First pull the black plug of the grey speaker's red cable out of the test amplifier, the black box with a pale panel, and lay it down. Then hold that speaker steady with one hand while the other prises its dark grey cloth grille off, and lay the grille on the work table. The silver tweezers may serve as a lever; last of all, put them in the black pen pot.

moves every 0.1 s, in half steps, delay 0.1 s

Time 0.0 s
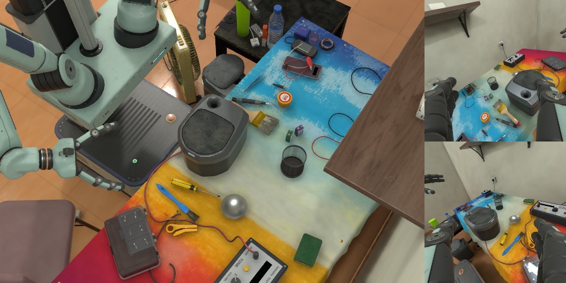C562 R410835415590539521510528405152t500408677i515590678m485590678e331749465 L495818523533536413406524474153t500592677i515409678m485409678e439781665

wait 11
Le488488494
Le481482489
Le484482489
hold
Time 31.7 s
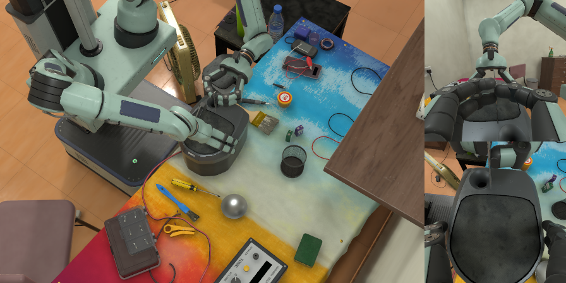C562 R475879458525589538584500446152t500395668i515602671m485610665e381772432 L483856475446500416416500554000t500510657i515492659m485492660e492780569

L504500495
L505500494
L505500494
L505500496
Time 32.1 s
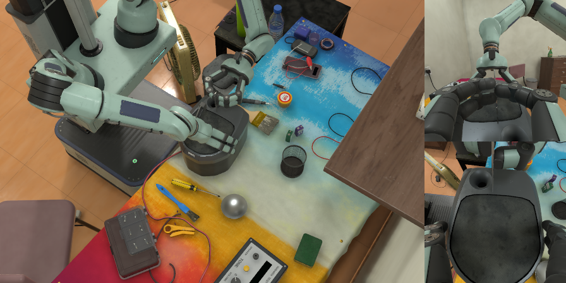C562 R475879458525589538584500446152t500395668i515602671m485610665e381772432 L484856474445500417417500555000t500510658i515492659m485492660e492780569

L504500495
L504500495
L504500495
L504502495
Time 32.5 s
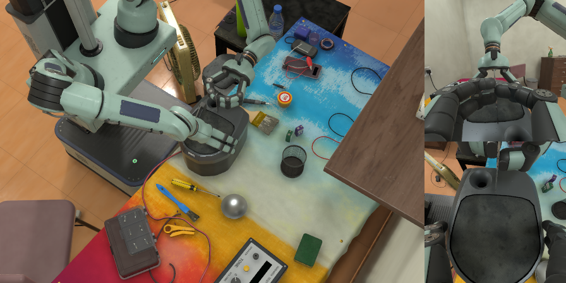C562 R475879458525589538584500446152t500395668i515602671m485610665e381772432 L485856473445500417417500555000t500510658i515492659m485492660e492781568

L504500495
L505500496
L506500495
L504500495
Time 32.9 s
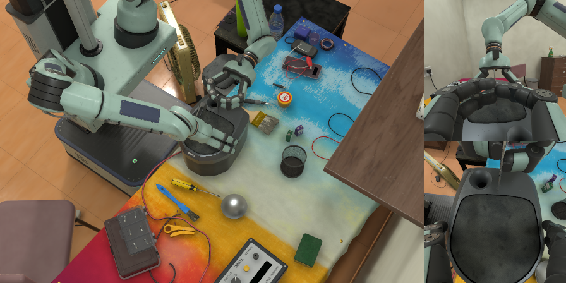C562 R475879458525589538584500446152t500395668i515602671m485610665e381772432 L485856473445500417417500555000t500510658i515492660m485492660e492781568

L504500495
L504500495
L504500495
L504500495
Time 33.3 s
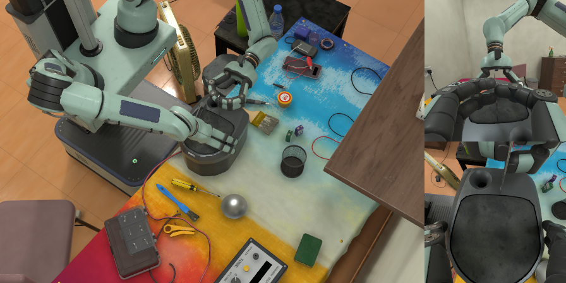C562 R475879458525589538584500446152t500395668i515602671m485610665e381772432 L486856471445500417417500555000t500510658i515492660m485492660e493782567

L504500495t500478484i500520485m500521485
hold
L502500499
hold
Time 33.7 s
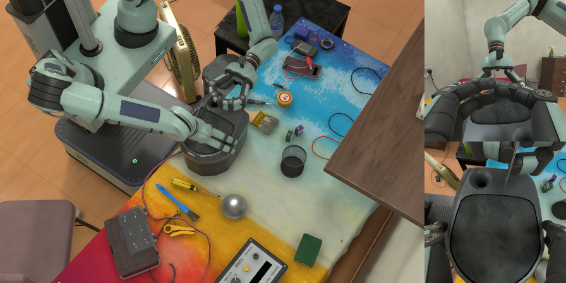C562 R475879458525589538584500446152t500395668i515602671m485610665e381772432 L487856471445500416416500555000t500510658i515492659m485492660e493782566

Rt500508504i500495503m500494504
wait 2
L498502501500498500500
L496502501
L496502501
L496500501
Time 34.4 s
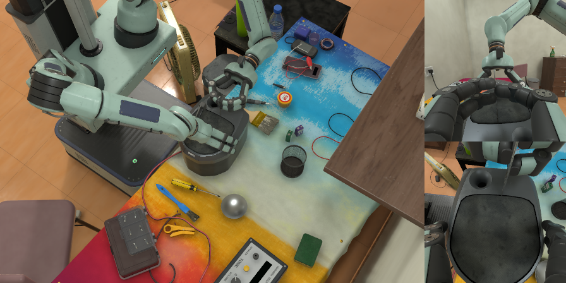C562 R475879458525589538584499446152t500395668i515602671m485610666e381772432 L486856471446500416416500554000t500510658i515492660m485492660e493782567

L494500502
L494500502
L496500501
L496502501
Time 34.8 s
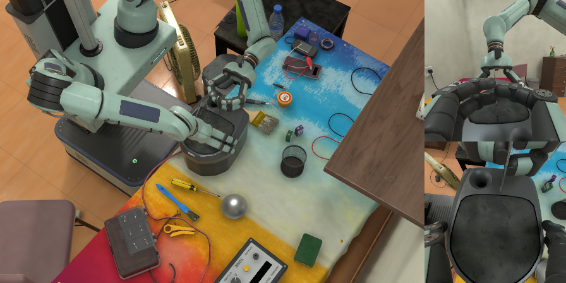C562 R475879458525589538584499446152t500395668i515602671m485610666e381772432 L485856471446500416416500554000t500510658i515492660m485492660e492781567

L493502500
L493500500
hold
L496500501
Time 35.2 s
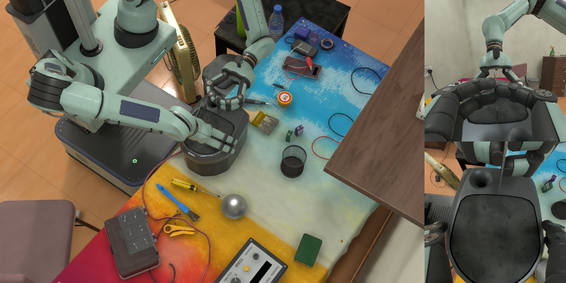C562 R475879458525589538584499446152t500395668i515602671m485610666e381772432 L485856472446501416416500554000t500510658i515492659m485492660e492781567

hold
hold
L496502498
L498502497
L498504497
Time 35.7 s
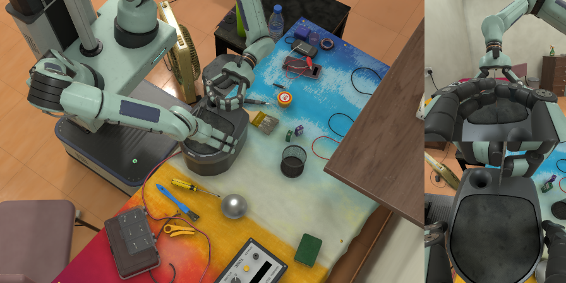C562 R475879458525589538584499446152t500395668i515602671m485610666e381772432 L484856471446500416416501554000t500510658i515492659m485492660e492781567

L499506498498500504500
L502508506492500509500
L507508512484500512500
L509508515481500515500
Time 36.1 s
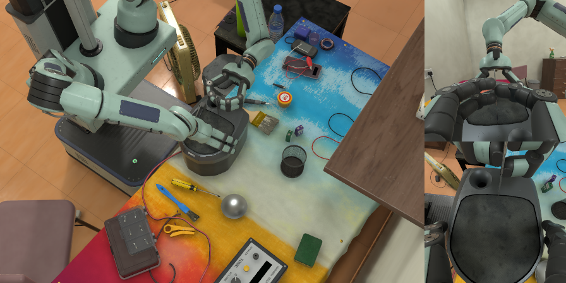C562 R475879458525589538584499446152t500395668i515602671m485610666e381772432 L485856472446493416416501554000t500510658i515492659m485492659e496785568

L509510515481500515500
L508510514483500513500
L507510512484500512500
hold
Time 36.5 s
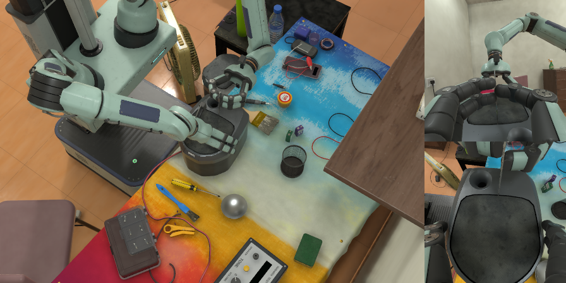C562 R475879458525589538584499446152t500395668i515602671m485610666e381772432 L487857475447476418416500554000t500510658i515492659m485492659e502795571

hold
hold
hold
L499500498
L495500494502500499500
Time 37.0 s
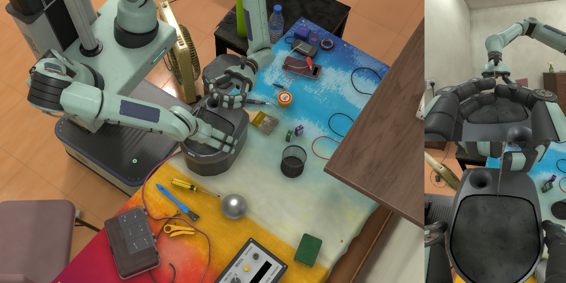C562 R475879458525589538584499446152t500395668i515602671m485610666e381772432 L487857475448476418416500554000t500510658i515492659m485492659e503796571

L495498494
L495496494
L496494495
L496492495
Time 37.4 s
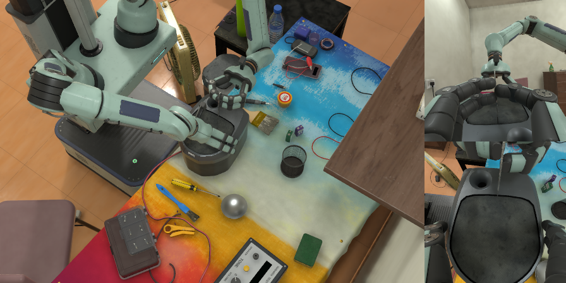C562 R475879458525589538584499446152t500395668i515602671m485610666e381772432 L486857474447477418416500554000t500510658i515492659m485492659e502795570

L499490496
L499490496
Rt500508505i500496501 L498488497
L499488498
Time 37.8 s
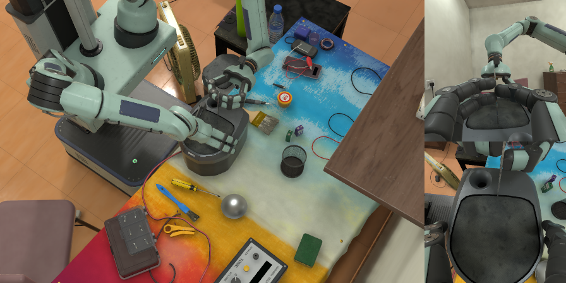C562 R475879458525589538584499446152t500395668i515602671m485610666e381772432 L486855474447477418416500554000t500510658i515492659m485492659e501794570

L500488500
L499490498
L499490498
L500490497
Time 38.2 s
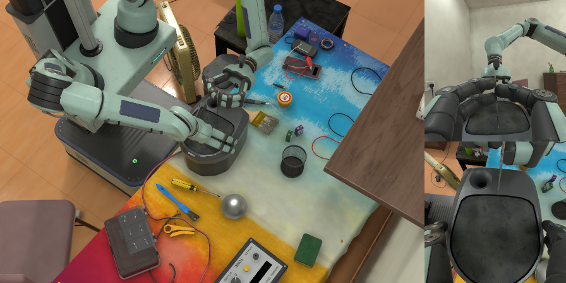C562 R475879458525589538584500446152t500395669i515602671m485610666e381772432 L485852473447477418416500554000t500510658i515492659m485492659e501792570

L500490497
L499490498
hold
hold
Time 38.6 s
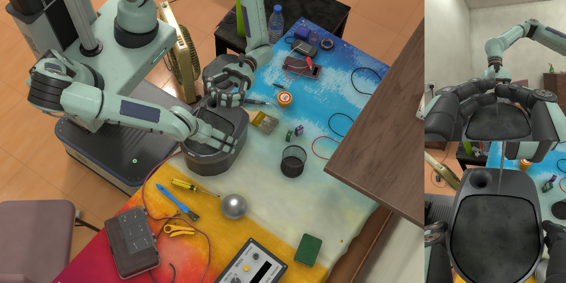C562 R475879458525589538584500446152t500395669i515602671m485610666e381772432 L485850473447477418416500554000t500510658i515492659m485492659e500791571

hold
L502504499504502499500
L500510497509502495500
L499514496512500493500
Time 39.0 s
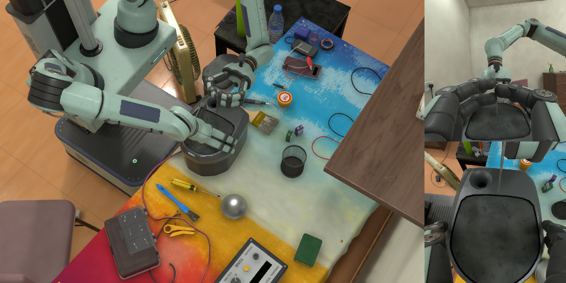C562 R475879458525589538584500446152t500395669i515602671m485610666e381772432 L485852473446480418416499555000t500510658i515492659m485492659e499790570

L499516496513500490500
L499514496511500491500
L499512496509500495500
Ri500496503m500495503 L499506498506500498500
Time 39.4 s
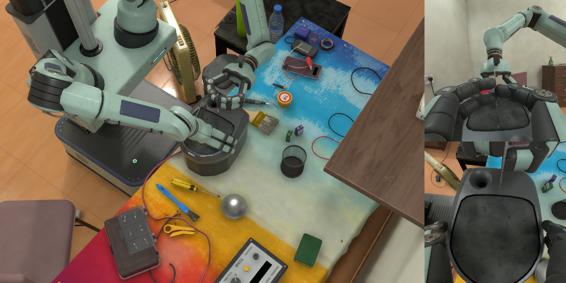C562 R475879458525589538584500446152t500395669i515602671m485610666e381772432 L485855472446489417416500555000t500510658i515492659m485492659e497787568

L500502500
hold
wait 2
L500502500
L500504500500500497500
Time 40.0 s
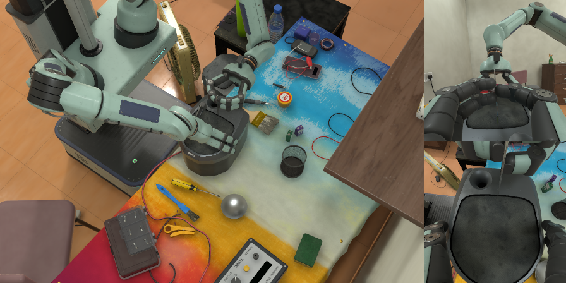C562 R475878458525589538584500446152t500395669i515602671m485610666e381772432 L485855472446491417416499555000t500510658i515492659m485492659e496786568

L501506502
L501504502
L501504502
L500504500
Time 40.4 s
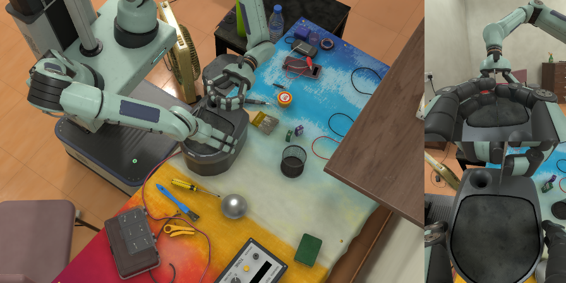C562 R475878458525589538584500446152t500395669i515602671m485610666e381772432 L485856472445491417416500555000t500510658i515492659m485492659e497786568

hold
L500502500
Le498500494
hold
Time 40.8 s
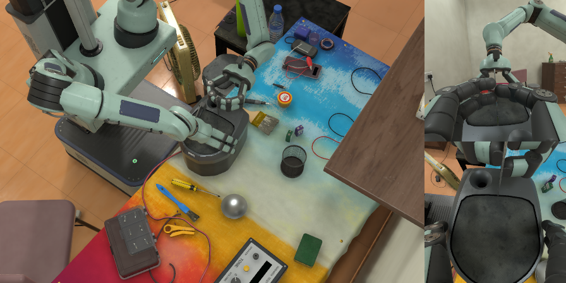C562 R475878458525589538584500446152t500395669i515602671m485610666e381772432 L485857472446491417416500555000t500510658i515492659m485492659e497787568

hold
hold
L500502500
L500504500
L501506502498500501500
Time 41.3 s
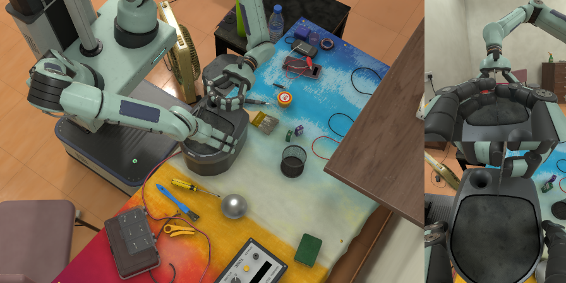C562 R475878458525589538584500446152t500395669i515602671m485610666e381772432 L485857472445491417416500555000t500510658i515492659m485492659e497787568

L502506503495500504500
L505504506490500507500
L507506510486500508500
L507506510485500509500
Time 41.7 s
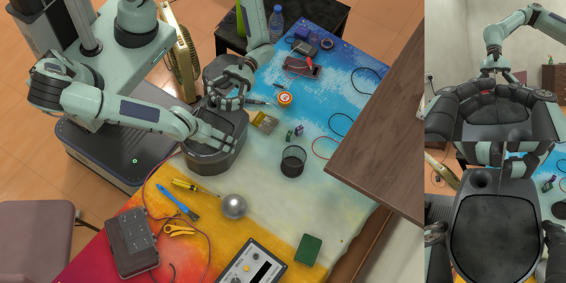C562 R475878458525589538584500446152t500395669i515602671m485610666e381772432 L486857473446485417416500555000t500510658i515492659m485492659e500792569

L507506510485500509500
L507506510486500508500
L507506510489500509500
L505504506492500506500
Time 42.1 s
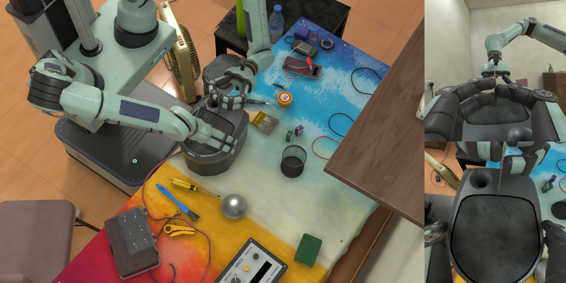C562 R475878458525589538584500446152t500395669i515602671m485610666e381772432 L487858475447473419416500555000t500510658i515492659m485492659e505800571

hold
Rt500507503i500495502m500494503
hold
hold
L502504503495500504500m500520487
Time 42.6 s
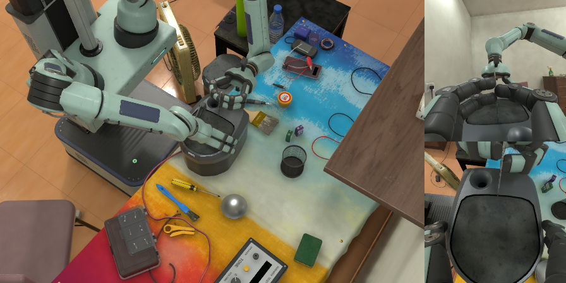C562 R475879458525589538584499446152t500395668i515601671m485610666e381772432 L487858475448471420416500555000t500510658i515492659m485492659e505801571

L505506506492500506500
L505506506494500505500
L504504505496500501500
hold
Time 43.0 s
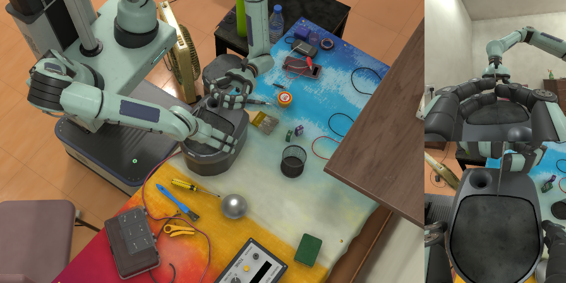C562 R475879458525589538584499446152t500395668i515601671m485610665e381772432 L488858476449466421416500555000t500510659i515492659m485492660e507804571

hold
hold
L506506508495500504500t500477481m500520486
L506506508490500507500
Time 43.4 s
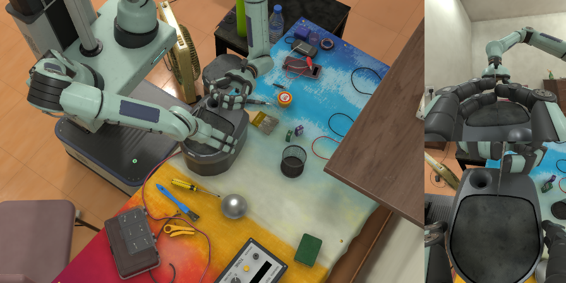C562 R475879458525589538584499446152t500395668i515601671m485610665e381772432 L487858476448465422416501555000t500510659i515493659m485493660e507806571

L507506510489500509500
L509504511489500509500
L510500513487500510500
L511498514487500510500
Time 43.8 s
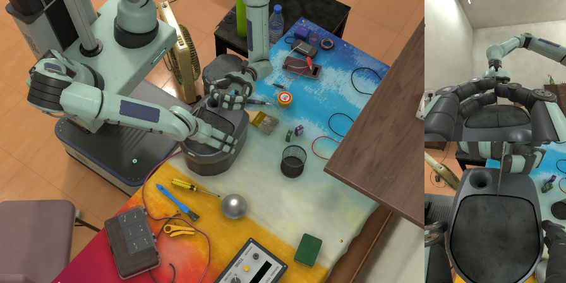C562 R475879458525589538584499446152t500395668i515601671m485610666e381772432 L488858476451455425416501555000t500510659i515493659m485492660e510813573

L510494513489498509500
L507490510490498507500t500476481i500516491m500524484
L502490506495500504500
L500490500t500488492i500507498m500513492e498492497
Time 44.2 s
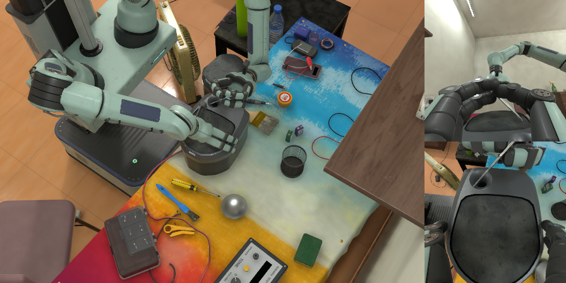C562 R476878458525589538584499446152t500395668i515601671m485610666e381772432 L489856479454448428416500554000t500503655i515498655m485500657e512817575

L498488497t500483488i500515493m500513491e495488491
L498488497t500485490i500514494m500510493
L499490498t500487491i500513495m500508493
L499490498m500505496
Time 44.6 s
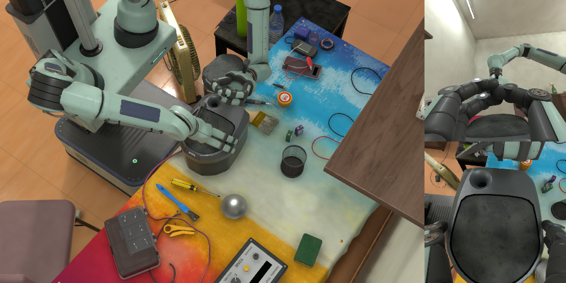C562 R475878458525589538584499446152t500395668i515601671m485610666e381772432 L489854478453448428416500554000t500502656i515497656m485506656e511814574

L500494500t500487490i500514494m500505495
Lt500506503i500497504m500487505
L500500500t500486489i500515493m500506494
Lt500506502i500497503m500488504
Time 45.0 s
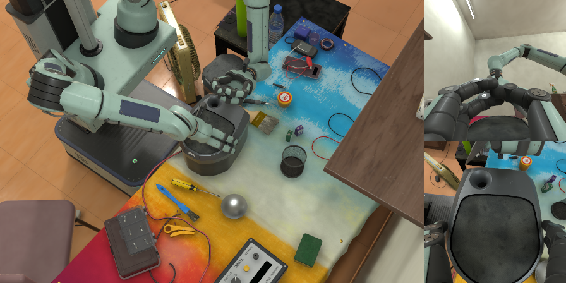C562 R475878458525589538584499446152t500395668i515601671m485610665e381772432 L489853478453448428416500555000t500503657i515496657m485505656e511814574

hold
R500500500
hold
hold
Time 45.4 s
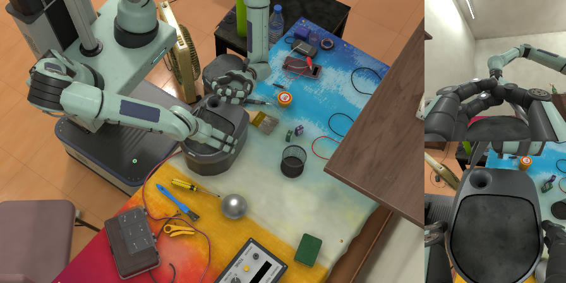C562 R475878458525589538584500446152t500395668i515601671m485610666e381772432 L489853478453448428416500554000t500503656i515495658m485505655e511814574

hold
R500500500
hold
hold
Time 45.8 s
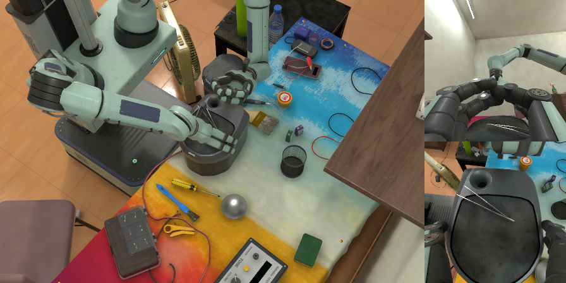C562 R475878458525589538584500446152t500395669i515601671m485609666e381772432 L489853478453448428416500554000t500503656i515495658m485505655e511814574

Lt500507502i500498502m500488504
Rt500505503i500498501m500496502 Lm500487504
Rt500501501i500499500m500499501 L502500499t500508503i500497503m500487505
Rt500499500i500501500m500501500 L503502498t500508503i500497503m500486505
Rt500499499i500501499m500501499 L505502496
R500496500t500499499i500501499m500501499 L505502496
R500480500t500499498i500502498m500501498 L505504494506498495500t500509503i500497502m500486505
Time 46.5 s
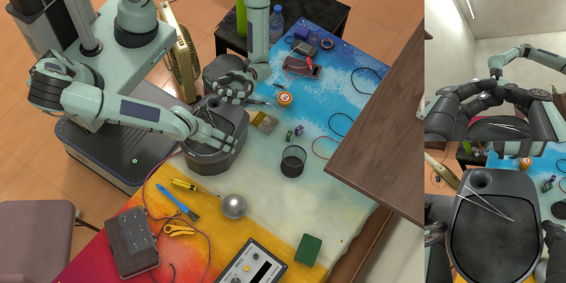C562 R475878458525589538584500446152t500394668i515602671m485611665e381771432 L490853478453448428416500554000t500503655i515494658m485504654e511814574

R499460498t500496497i500504497m500504498 L507504492511496489500t500510504m500485506
R491436489502500499500t500492494i500511493m500508496 L507502490515494486500t500511504i500497502m500484506
R481424472503500498500t500489491i500514491m500507496 L506504485515492486500t500511504
R463440442506500498500 L502504483516492485500
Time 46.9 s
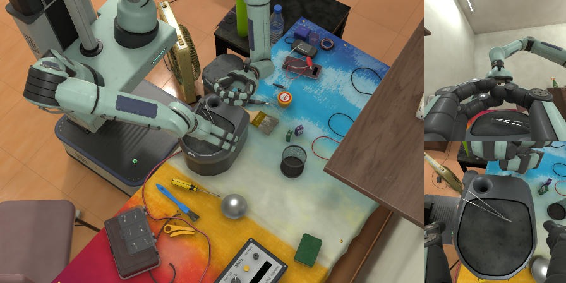C562 R474868456525589539584499446152t500389664i515608666m485617662e375767435 L491854476452458423415502552000t500503654i515493658m485504653e508807572

R448464419508500497500 L501506482518492484500
R441478407511500494500 L500506480519492483500t500510504
R440480405511500494500m500499500 L497506480519492483500
R443482410509500495500 L494506479521492481500
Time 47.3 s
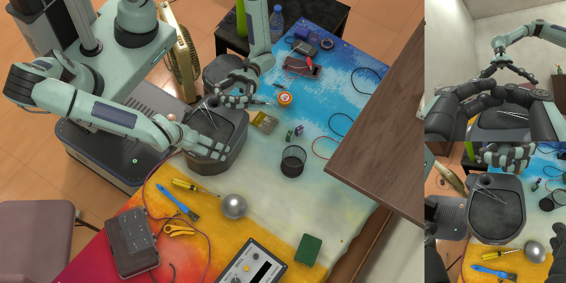C562 R464860440529585544584499446152t500382658i515617661m485618660e364767432 L491856471453473416412506547000t500503654i515493658m485504653e503797570

R450484422508500497500 L494506479521492481500
R462488441506500498500 L491506479523492480500i500497502
R475492461503500498500m500502499 L490506477521490479500
R487496483 L486506478521490479500
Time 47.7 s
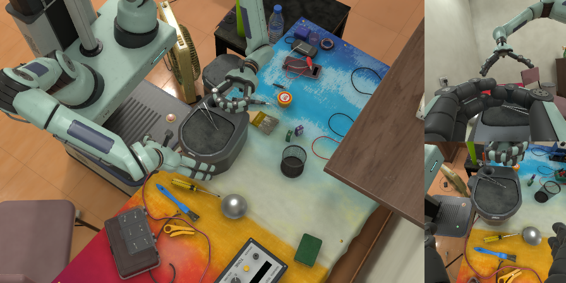C562 R454857425531582548584500446152t500382658i515617661m485615662e358768429 L490858467455493411411512544000t500503653i515493657m485504653e495785566

R496498495 L484508479524490479500e447440480
L485508481524490479500
L486506478524490479500i500496502
L486506478524490479500
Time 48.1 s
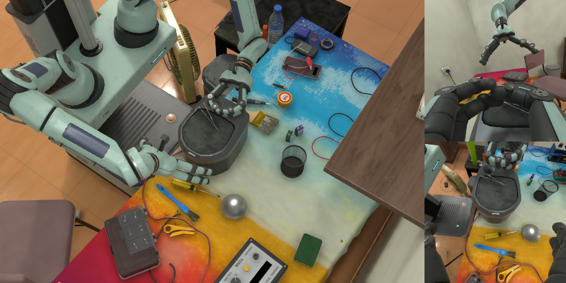C562 R453857423531582548584499446152t500382658i515617661m485618660e358768429 L487860462462514408410519540000t500503653i515493657m485504653e485774563

L484506479526490478500i500496503
L484506479524490476500
L487506480524490476500
L485508481524490479500
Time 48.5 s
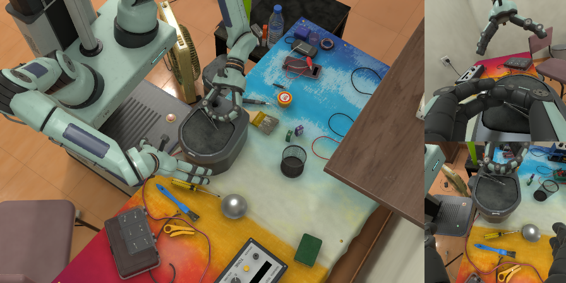C562 R453857424531582548584500446152t500382658i515617661m485618660e358768429 L484862457473535410411526537000t500503653i515491658m485504653e473764561

L485508481524490479500
L487508483524490479500
L488508484524490479500
L491508485523490477500i500498502
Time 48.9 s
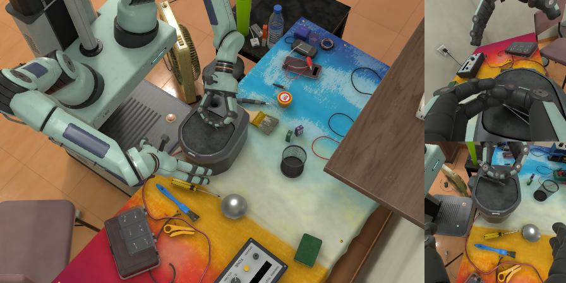C562 R453857424531582548584500446152t500382658i515617661m485618660e358768429 L482865454485553416413533537000t500503653i515491658m485504653e462758559

L492510486523490477500
L491512489523490480500
L493512490521490481500
L494512492520490480500
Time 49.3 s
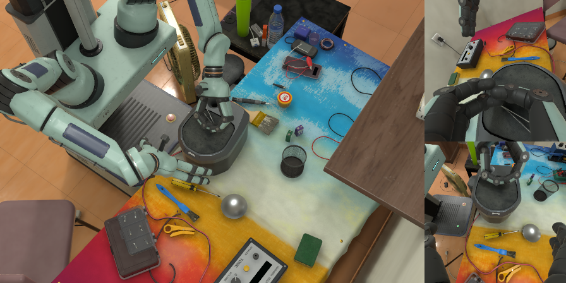C562 R453857424531582548584500446152t500382658i515617661m485618660e358768429 L481867451499567425416540537000t500503653i515491658m485504653e453755556

L495512494520492480500
L498512497519492483500
L499510498518492484500
L499510498516492485500e514506502
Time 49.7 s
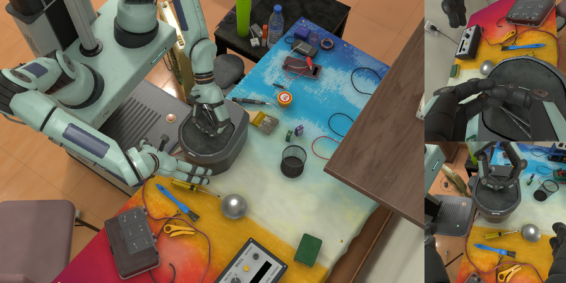C562 R453857424531582548584500446152t500382658i515617661m485618660e358768429 L480870451513575436419546538000t500503653i515491658m485504653e447754552

L498508497515494486500e529510505
L503504498513494487500e520508500
L499502498513494487500
L497500500508496491500
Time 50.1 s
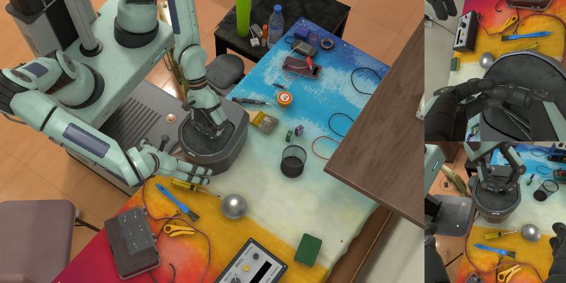C562 R453857424531582548584499446152t500382658i515617661m485618660e358768429 L480872450523580445422550539000t500503653i515491658m485504653e450755552

hold
hold
hold
hold
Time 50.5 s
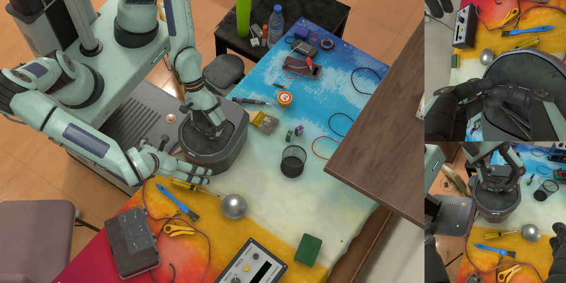C562 R453857424531582548584499446152t500382658i515617661m485618660e358768429 L480872450526581447423551539000t500503653i515491658m485504653e449755551

L500482500t500511505i500497502m500482507
L500466500501498502500t500518505i500490503m500475507
L501462504505488506500t500527507i500482503m500468508
L502468509509480511500t500531506i500480502m500470507
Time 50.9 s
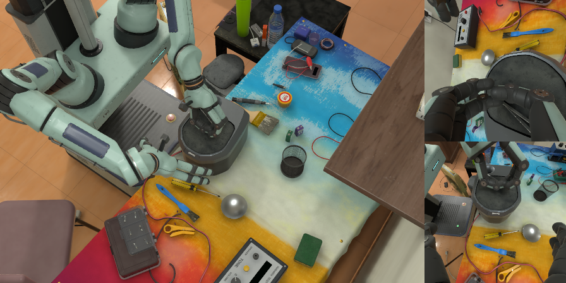C562 R453857424531582548584499446152t500382658i515617661m485618660e358768429 L480866451527582449421549537000t500505651i515483660m485503651e452755556

L501478512511474514500i500487500
L500486513511470517500t500510501i500495500m500485502
L500494513511470517500t500501500m500493501
L501498512512470516500t500498500i500501500m500497501
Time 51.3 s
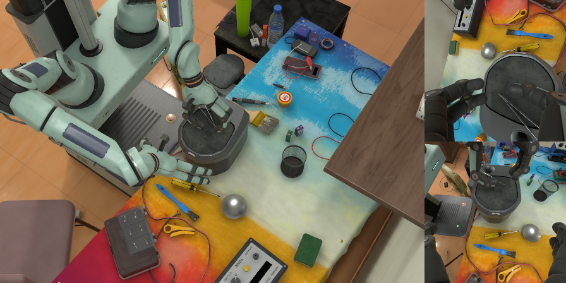C562 R453857424531582548584499446152t500382658i515617661m485618660e358768429 L480863454526588460410537523039t500532659i515471660m485471660e454755556

L501498512512470516500t500497500
L501498512511470517500i500502500m500502500
L503500513511470517500t500498500
L503500513512470516500t500498500m500502500e519516485
